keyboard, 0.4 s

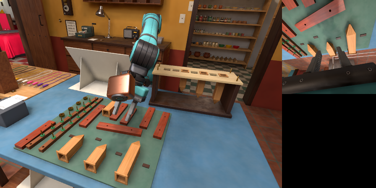R -55 327 456, -32 91 -27, 88 18 -44, 43. Base. Camera 1248, 2 47 88, 100 -4 0

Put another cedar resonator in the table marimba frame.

> a48 f46 s59 i2 q5 l8
